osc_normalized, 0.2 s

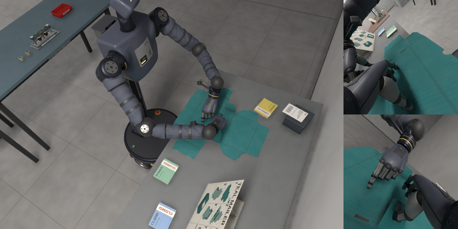R 583 -47 43, 0 24 -97, 0 97 24, 28, tips 17 16 107, 16 76 108, 6 43 74, -10 40 66, -21 39 60. L 489 11 13, 1 -1 -100, -4 100 -1, 73, tips 15 14 123, 16 -104 124, 6 -44 75, -10 -40 67, -21 -39 59. Base. Camera 837 -761 1255, -36 45 -82, 86 51 -10

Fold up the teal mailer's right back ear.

[0.015, 0.053, -0.122, -0.118, -0.002, -0.012, 0.41, 0.000, 0.000, 0.000, 0.000, 0.000, 0.000, 0.000, 0.000, 0.000, 0.000, 0.000, 0.000, 0.000, 0.000, 0.000, 0.000, 0.000, 0.000, 0.000, 0.000, 0.000, -0.20, -0.004, 0.009, -0.001, 0.000, 0.000, 0.000, 0.000, 0.000, 0.000, 0.000, 0.000, 0.000, 0.000, 0.000, 0.000, 0.000, 0.000, -0.001]
